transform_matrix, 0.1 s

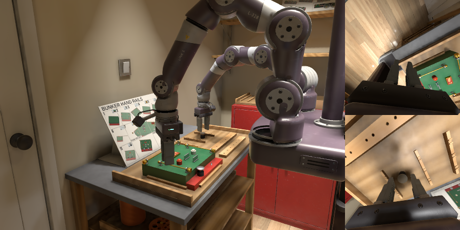R 539 -361 77, 0 0 -100, 34 94 0, 44. L 346 272 180, 0 0 -100, 76 -64 0, 22. Base. Camera -60 855 494, 53 -81 -24, -84 -55 -3
right matrix: -0.941 0.338 0.003 0.539 0.338 0.941 0.001 -0.361 -0.002 0.002 -1.000 0.077; gripper: 0.044
left matrix: 0.645 0.765 -0.001 0.346 0.765 -0.645 0.000 0.272 -0.001 -0.001 -1.000 0.180; gripper: 0.022
base: 0.000 0.000 0.000

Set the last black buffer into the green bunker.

right matrix: -0.941 0.338 0.003 0.539 0.338 0.941 0.001 -0.362 -0.003 0.002 -1.000 0.074
left matrix: 0.644 0.765 0.000 0.346 0.765 -0.644 -0.001 0.272 -0.001 0.000 -1.000 0.180
